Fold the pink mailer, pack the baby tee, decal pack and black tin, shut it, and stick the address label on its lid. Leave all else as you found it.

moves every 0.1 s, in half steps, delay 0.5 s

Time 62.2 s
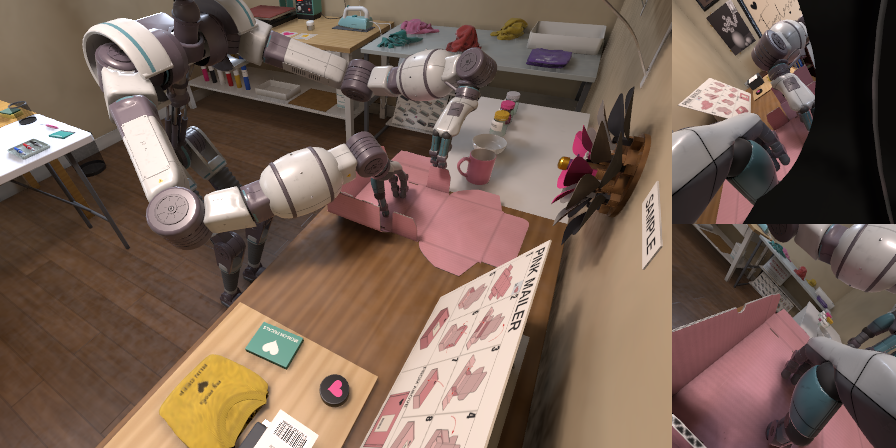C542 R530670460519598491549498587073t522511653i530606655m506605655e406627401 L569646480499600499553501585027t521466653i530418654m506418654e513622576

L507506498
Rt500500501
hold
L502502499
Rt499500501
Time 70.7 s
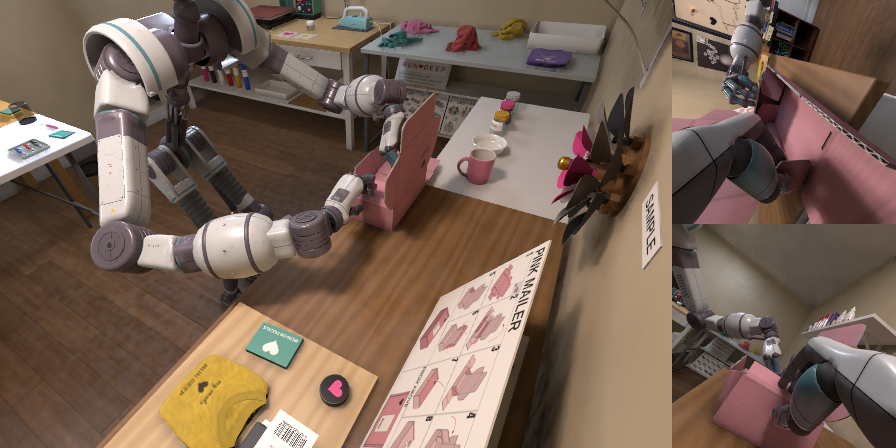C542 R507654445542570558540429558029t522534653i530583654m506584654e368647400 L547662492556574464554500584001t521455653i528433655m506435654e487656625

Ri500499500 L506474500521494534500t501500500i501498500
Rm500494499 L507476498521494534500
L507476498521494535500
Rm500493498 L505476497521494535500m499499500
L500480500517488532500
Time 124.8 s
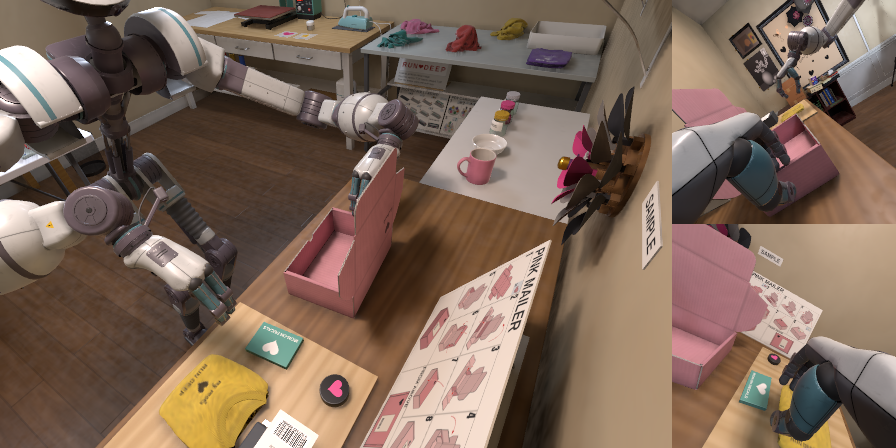C542 R430641350522597494580479444044t521526653i530590654m505591654e290601330 L508653435483593466541538583029t521467653i530417655m506417654e472641562

R491526487 Lm499501500
hold
hold
hold
Li500501500m500500501
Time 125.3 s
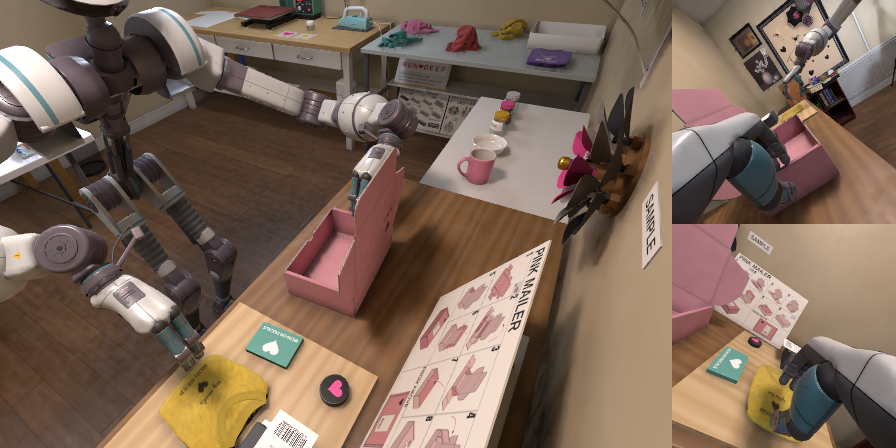C542 R419651336522596484578473444044t521526653i530590654m505591654e274592334 L508653436483593466541538583029t521467653i530417655m506418654e472641562

hold
hold
R502502501 Li500500499
Lm500499500
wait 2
R502500492500492500500
R503500484500480500500
R501500475500466500500
R501502469500456500500 Lm500499501
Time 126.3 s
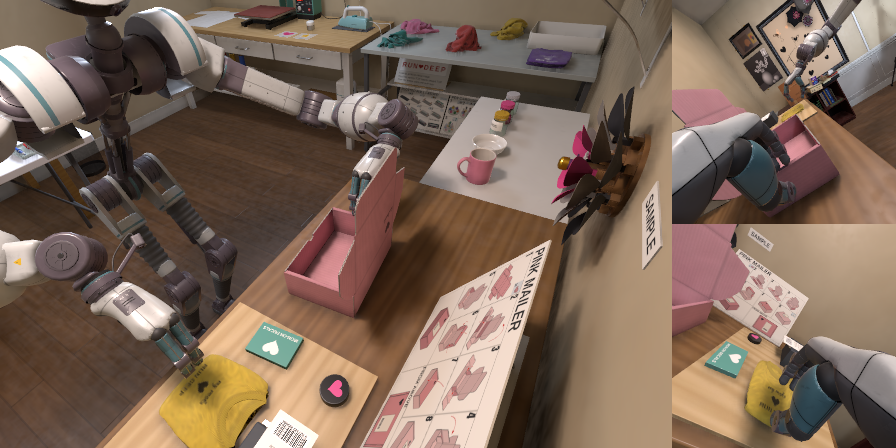C542 R418654335522596484578473444044t521526653i530590654m505591654e273592334 L508653436483593466541538583029t521467653i530417654m506418654e472641562

R502500467500454500500
R503500468501456498500
R503500470502460499500
R502500471502464499500
R504498474501466498500
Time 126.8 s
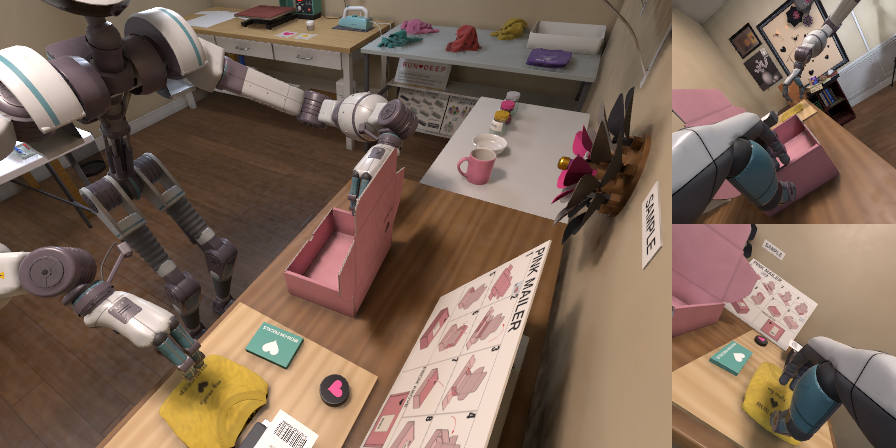C542 R419654331524596488587473458044t521526653i530590654m505591654e270589335 L508653436483593466541538583030t521467653i530417654m506417654e472641562

R506498473501466498500
R504500472500464500500
R504502472500462500500
R504502472502458501500
R505502468502452501500
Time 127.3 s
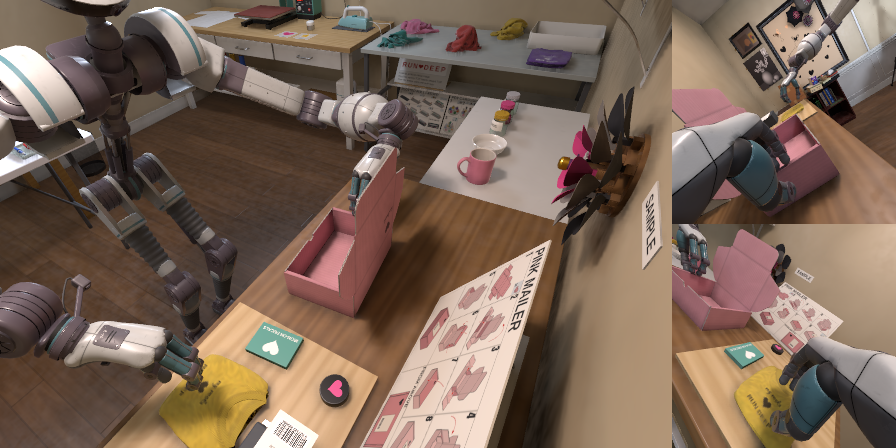C542 R419654325526596496596473488044t521526653i530590654m505591654e268586336 L508653436484593466541538583030t521467653i530417654m506417654e472641562

R508500465500448500500
R508500465500448500500e574544483
R507500464499448502500e582538483
R506500466499448502500
R506502466499450502500
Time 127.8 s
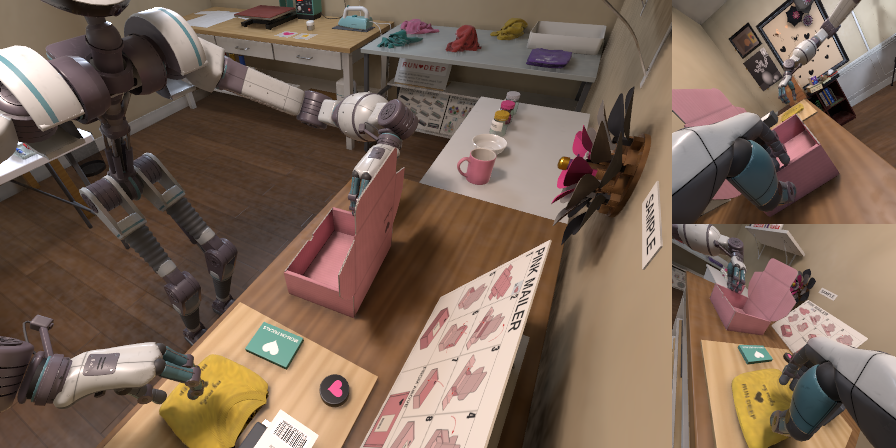C542 R420654318527596507593472524044t521526653i530590654m505591654e274591334 L508653436484593466541538583030t521467653i530417654m506417654e472641562

R507504464499450504500 Lm500500501
R507502469499456504500
R506502479499466504500
R503502489498480506500
hold
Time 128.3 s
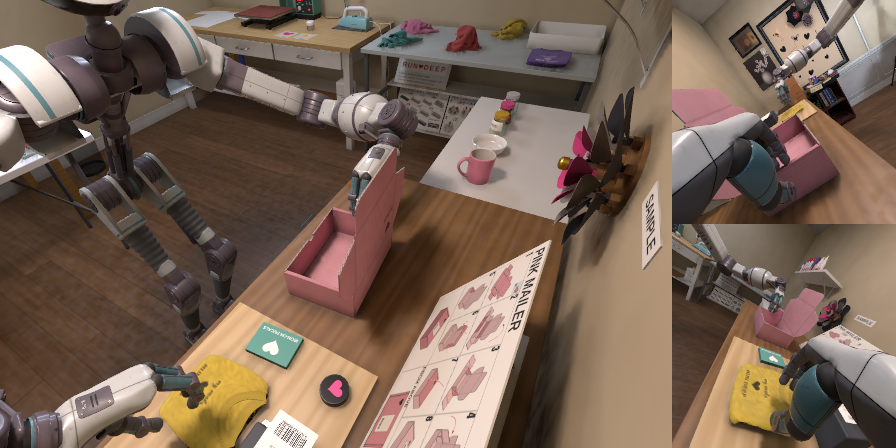C542 R421653310523596518572471563044t521526653i530590654m505591654e292601330 L508653436484593466541537583030t521467653i530417654m506417654e472641562

R501502498499498504500
R500502500
hold
R499512502
R499526504500504500500
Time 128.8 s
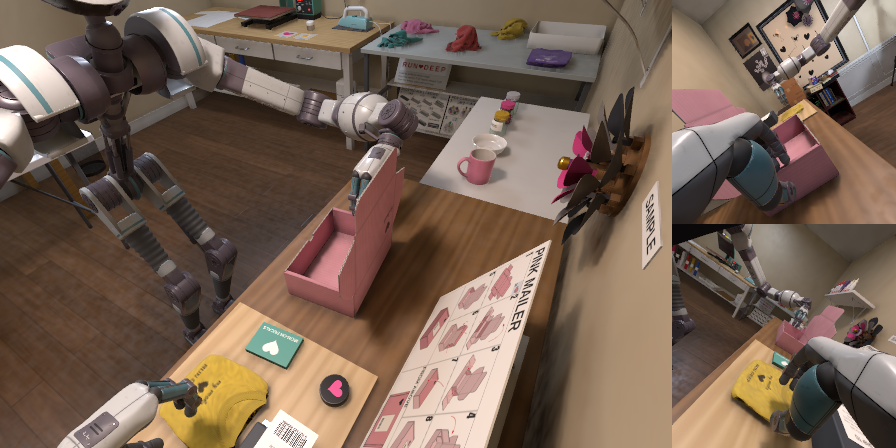C542 R422653304516596524551472581044t521526653i530590654m505591654e312607329 L508653436484593466541538583030t521467653i530417654m506417655e472641562

R498542508500506500500e485508502
R497550510500506500500e485510502
R503550511e490514505
R507540512500502500500e499514504
R512522516e501508502
